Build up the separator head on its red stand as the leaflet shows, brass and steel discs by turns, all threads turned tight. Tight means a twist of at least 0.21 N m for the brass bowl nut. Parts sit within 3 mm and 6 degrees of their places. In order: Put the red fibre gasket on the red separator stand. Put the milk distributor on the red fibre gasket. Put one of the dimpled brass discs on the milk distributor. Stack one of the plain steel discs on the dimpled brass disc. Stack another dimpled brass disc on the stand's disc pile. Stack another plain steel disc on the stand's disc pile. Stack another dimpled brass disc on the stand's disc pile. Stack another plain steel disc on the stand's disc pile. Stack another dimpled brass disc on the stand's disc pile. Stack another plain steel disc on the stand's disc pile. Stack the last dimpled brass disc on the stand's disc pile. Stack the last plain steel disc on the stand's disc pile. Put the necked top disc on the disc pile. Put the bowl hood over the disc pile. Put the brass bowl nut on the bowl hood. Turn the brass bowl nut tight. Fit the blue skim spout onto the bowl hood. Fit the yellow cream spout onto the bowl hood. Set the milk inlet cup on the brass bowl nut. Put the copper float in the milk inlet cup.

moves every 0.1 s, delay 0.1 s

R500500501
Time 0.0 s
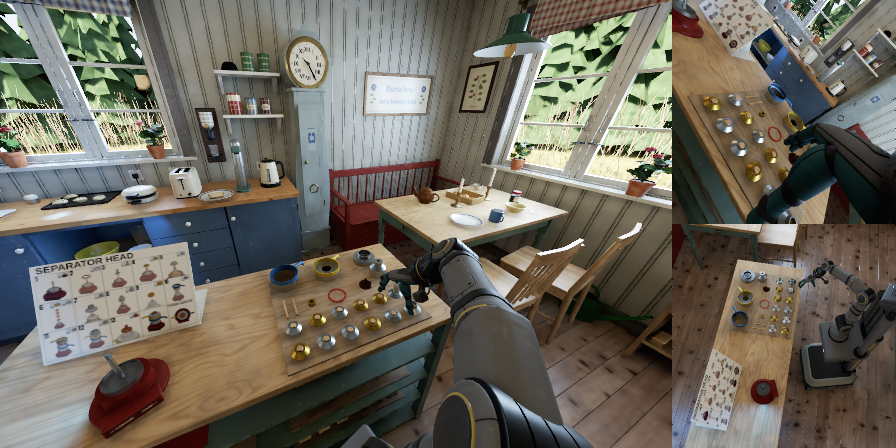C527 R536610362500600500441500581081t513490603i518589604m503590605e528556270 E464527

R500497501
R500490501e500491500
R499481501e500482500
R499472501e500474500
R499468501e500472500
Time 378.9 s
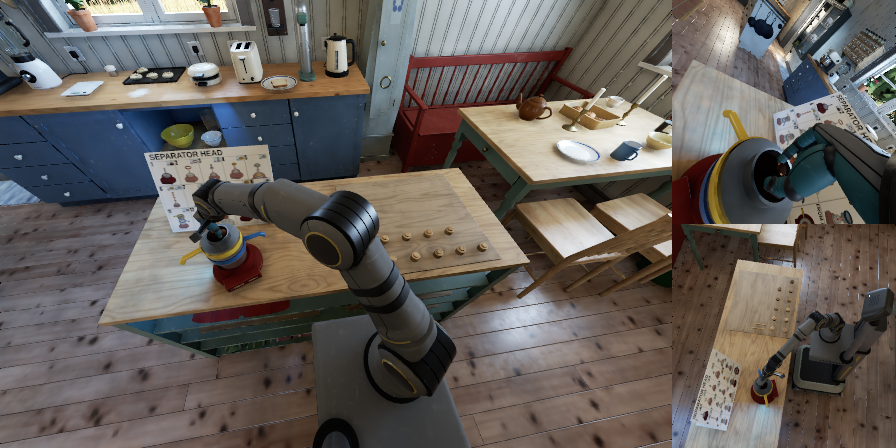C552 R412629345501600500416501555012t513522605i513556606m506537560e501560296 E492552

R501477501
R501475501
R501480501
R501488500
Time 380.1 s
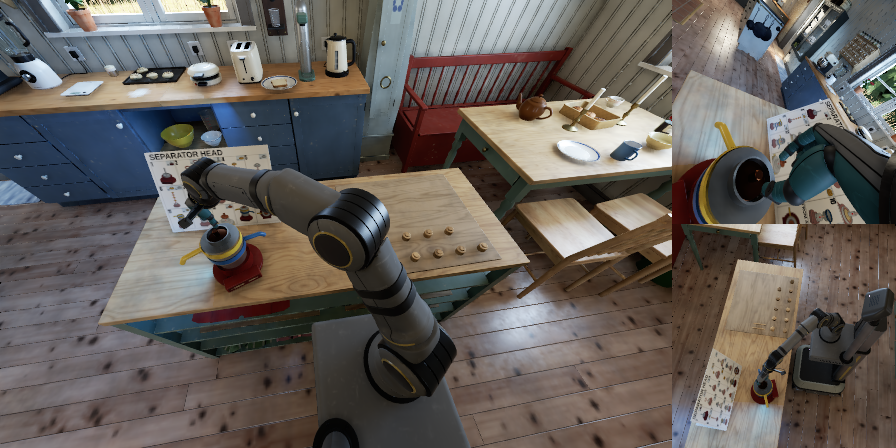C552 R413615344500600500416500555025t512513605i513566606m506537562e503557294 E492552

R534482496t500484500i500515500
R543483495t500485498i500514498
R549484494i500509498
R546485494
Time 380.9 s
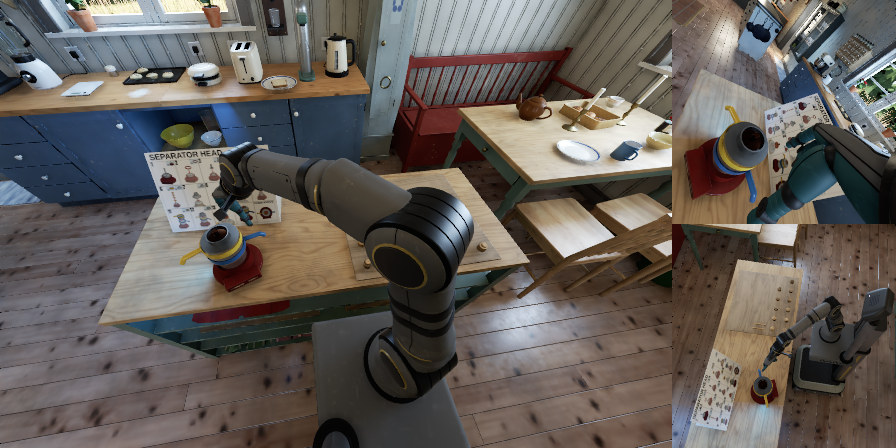C552 R436605341500600500416500555060t512490603i512589604m506537562e520546282 E492552

hold
hold
hold
hold
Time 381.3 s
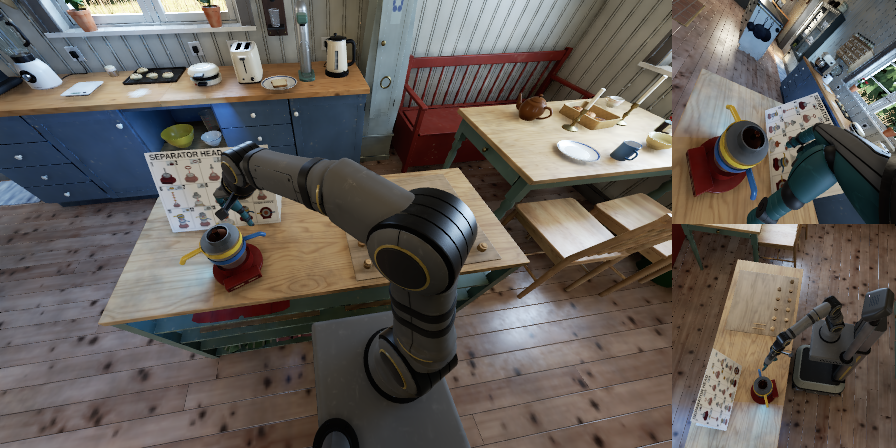C552 R436605341500600500416501555060t512490603i512589604m506537562e521546282 E492552

hold
hold
hold
hold
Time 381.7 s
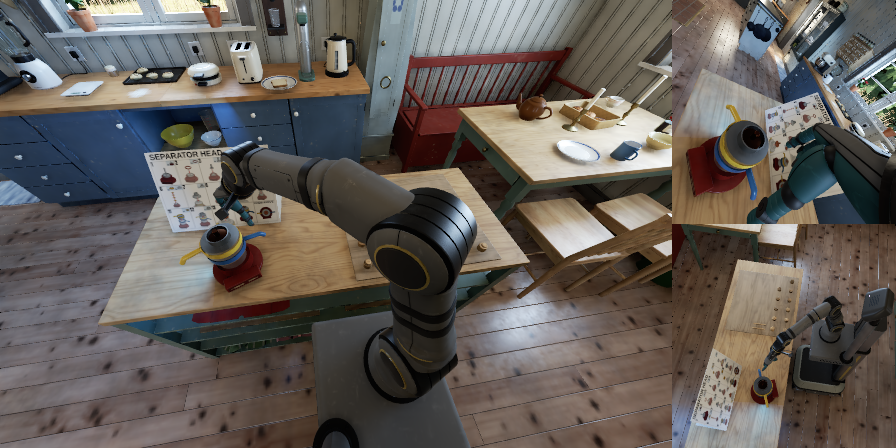C552 R436605341501600500416501555060t512490603i512589604m506537562e521546282 E492552

done
